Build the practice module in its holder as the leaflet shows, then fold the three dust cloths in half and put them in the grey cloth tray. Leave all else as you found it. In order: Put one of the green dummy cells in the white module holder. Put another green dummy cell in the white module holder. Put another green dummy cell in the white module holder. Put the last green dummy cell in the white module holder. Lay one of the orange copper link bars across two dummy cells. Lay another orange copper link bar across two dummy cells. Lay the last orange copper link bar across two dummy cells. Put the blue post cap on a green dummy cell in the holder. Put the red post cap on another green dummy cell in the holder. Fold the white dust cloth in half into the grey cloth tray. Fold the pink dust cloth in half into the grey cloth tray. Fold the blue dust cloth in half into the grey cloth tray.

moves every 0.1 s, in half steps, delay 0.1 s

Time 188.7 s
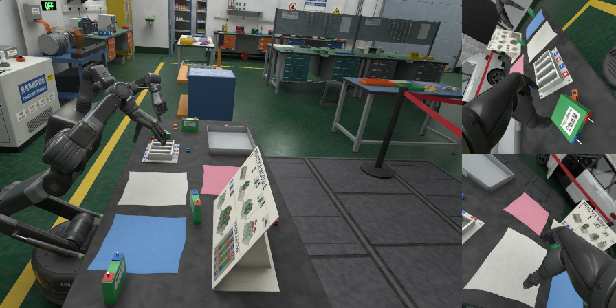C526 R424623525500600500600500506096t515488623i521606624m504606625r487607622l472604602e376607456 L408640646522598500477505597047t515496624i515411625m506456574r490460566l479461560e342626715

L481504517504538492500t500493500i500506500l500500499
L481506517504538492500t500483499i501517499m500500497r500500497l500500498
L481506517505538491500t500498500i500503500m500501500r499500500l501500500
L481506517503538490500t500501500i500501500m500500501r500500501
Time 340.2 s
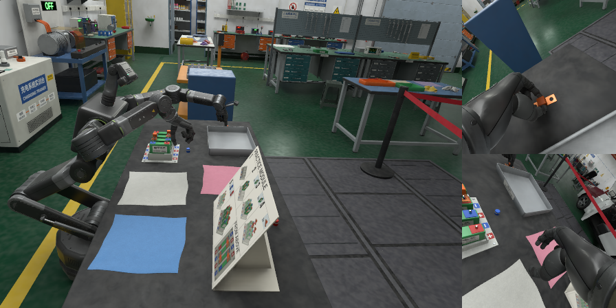C526 R453633552500600500578500562049t514515624i524579625m506579625r490540566l478539560e383611484 L504670710520598500501500400007t515469624i516439626m507456565r491460558l479460553e417621704

L498488501
L497482500m500499498r500499499l500499499
L496482501
L496480501
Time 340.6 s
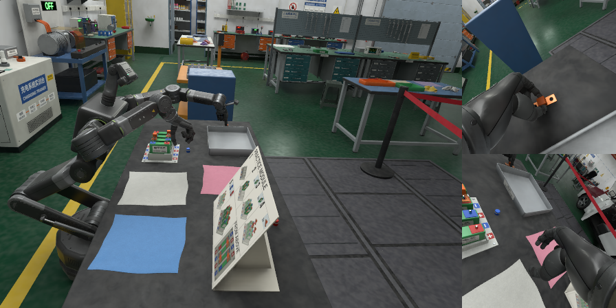C526 R453633552500600500578500562049t514515624i524579625m506579625r490540566l478539560e383611484 L504668710520598500501500400007t515469624i516439626m507455563r490459557l478459551e417621704

L497480502r499498499
L498482501
L497486500
L497490500
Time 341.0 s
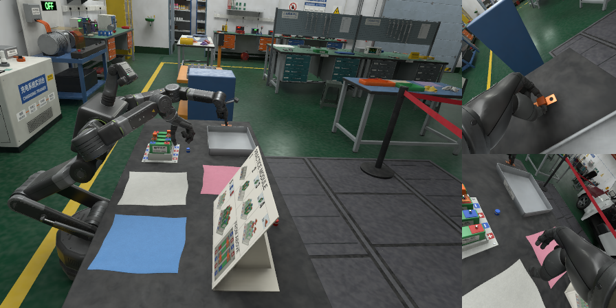C526 R453633552500600500578500562049t514515624i524579625m506579625r490540566l478539560e383611484 L504665710520598500501500400007t515469624i516439626m507455562r490457556l478459551e417619704

L498492501
hold
hold
hold
L494488499
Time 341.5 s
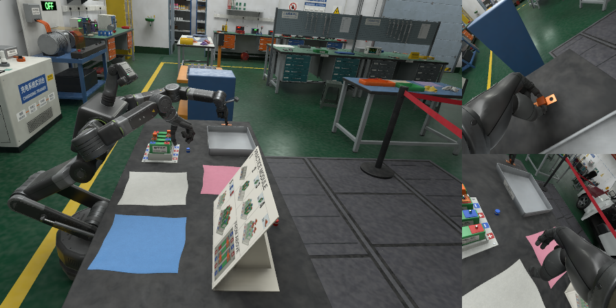C526 R453633552500600500578500562049t514515624i524579625m506579625r490540566l478539560e383611484 L504664710520598500501500400007t515469624i516439626m507455562r490457556l478459551e417619704

L490476497
L485458494
L480446490
L471432479
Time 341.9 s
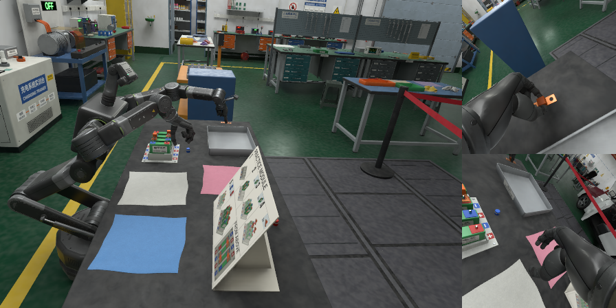C526 R453633553500600500578500562049t514515624i524579625m506579625r490540566l478539560e383611484 L503659709520598500501500400007t515469624i516439626m507455562r490457556l478459551e416617704

L466430468e482460503
L463440458500506500500
L462458454500512500500
L463476452500522500500
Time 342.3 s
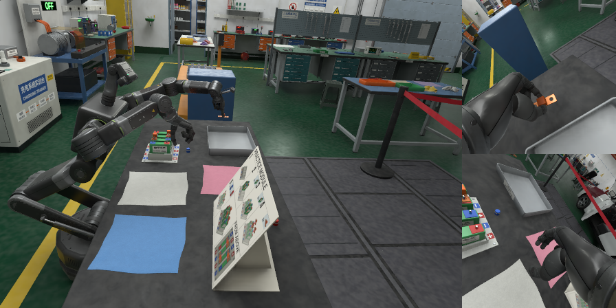C526 R453633552500600500578500562049t514515624i524579625m506579625r490540566l478539560e383611484 L497647703521598500499500400007t515469624i516439626m507455562r490457556l478459551e413610706

L466484453500528500500
L462484444500532500500
L456484430498534501500
L450482422498534501500e483486513
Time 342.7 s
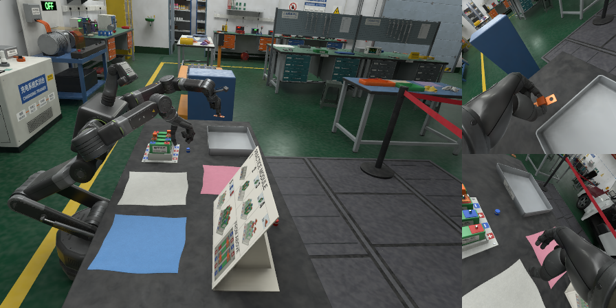C526 R453633553500600500578500562049t514515624i524579625m506579625r490540566l478539560e383611484 L490644692521598496481500402007t515469624i516439626m507455562r490457556l478459551e409608711

L450482422500534500500e485482509
L450482422500534500500
L450482422500532500500
L450482422498532501500
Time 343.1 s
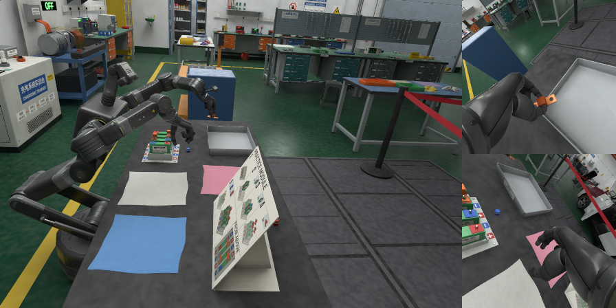C526 R453633552500600500578500562049t514515624i524579625m506579625r490540566l478539560e383611484 L481641677519598492459501409007t515469624i516439626m507455562r490457556l478459551e406605714

L450482422498534501500
L450482422498534501500
L450482422500534500500e502484486
L451482424500532500500e501480484
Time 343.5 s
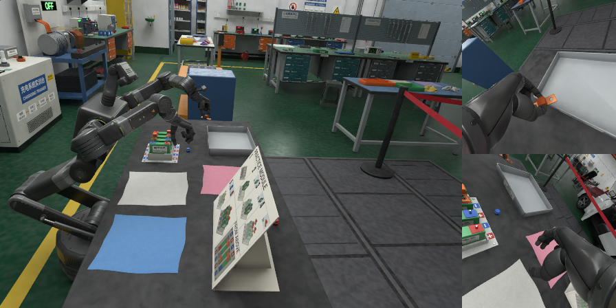C526 R453633552500600500578500562049t514515624i524579625m506579625r490540566l478539560e383611484 L472639662517598488441500419007t515469624i516439626m507455562r490457556l478459551e405603713

L451484424500534500500
L454486427498532501500
L457488427498532501500
L456490426500530500500
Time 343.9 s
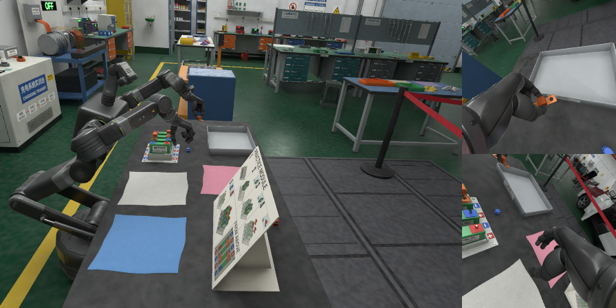C526 R453633552500600500578500562049t514515624i524579625m506579625r490540566l478539560e383611484 L463636647514598485425500434007t515469624i516439626m507455562r490457556l478459551e406600710

L452492421500528500500
L451494419500526500500e515486463
L452494418498526501500e512482460
L452496418498528501500
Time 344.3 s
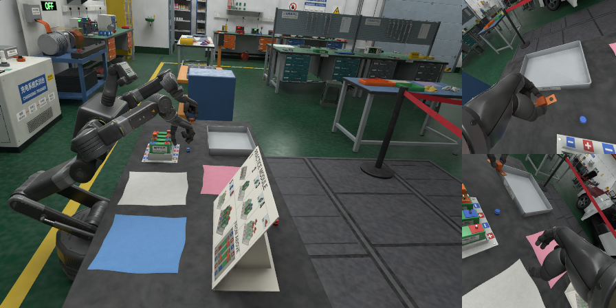C526 R453633552500600500578500562049t514515624i524579625m506579625r490540566l478539560e383611484 L454635632511598483414501449007t515469624i516439626m507455562r490457556l478459551e408598705

L454496417500530500500
L454496417500530500500
L452498418500528500500
L452498418500528500500
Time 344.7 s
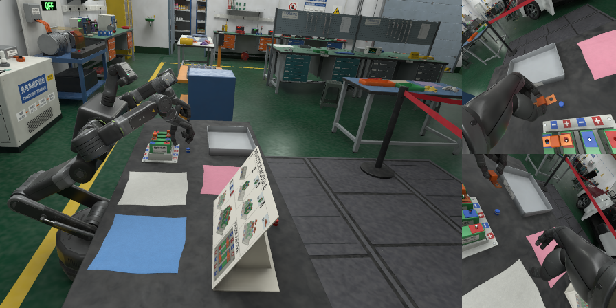C526 R453633552500600500578500562049t514515624i524579625m506579625r490540566l478539560e383611484 L446635615507598481406500466007t515469624i516439626m507455562r490457556l478459551e411595696

L453498420500530500500e511488449
L461496429498532501500t502489497
L465498441498530501500
L468506449498522501500
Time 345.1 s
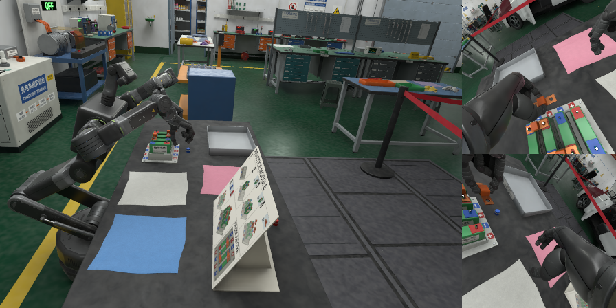C526 R453633552500600500578500562049t514515624i524579625m506579625r490540566l478539560e383611484 L437634601503598481401500485007t515469624i516439626m507455562r490457556l478459551e413593686

L468512449499512498500
L471522456
L477530470
L483530485
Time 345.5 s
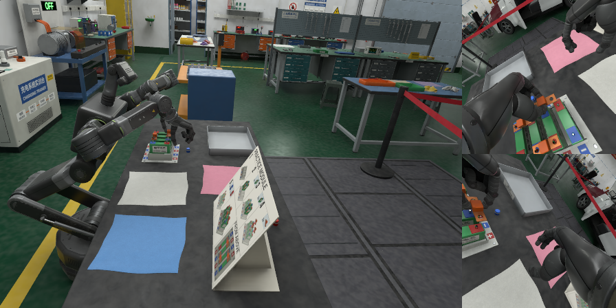C526 R453633552500600500578500562049t514515624i524579625m506579625r490540566l478539560e383611484 L432638591502598480400501493007t516469624i516439626m507455562r490457556l478459551e415593679

L490522493498500501500
hold
hold
hold
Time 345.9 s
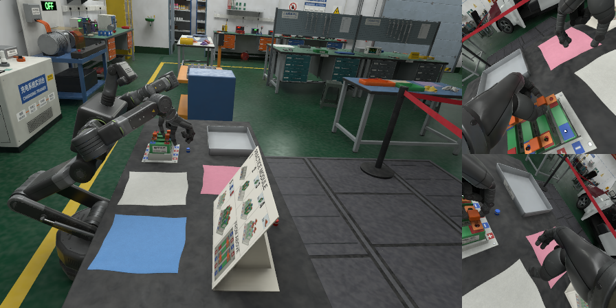C526 R453633552500600500578500562049t514515624i524579625m506579625r490540566l478539560e383611484 L430642589501598480400500493007t516469624i516439626m507455562r490457556l478459551e416595676

hold
hold
L498498504
hold
L498498504
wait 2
L498498504502500499500
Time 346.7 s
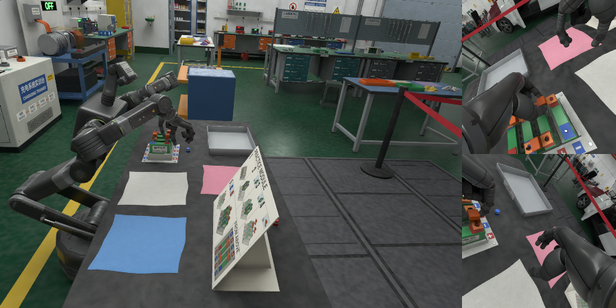C526 R453633552500600500578500562049t514515624i524579625m506579625r490540566l478539560e383611484 L431642590501598480400500493007t516469624i516439626m507455562r490457556l478459551e416595677

L498500504
L498504504
L498504504502502499500
L498504504
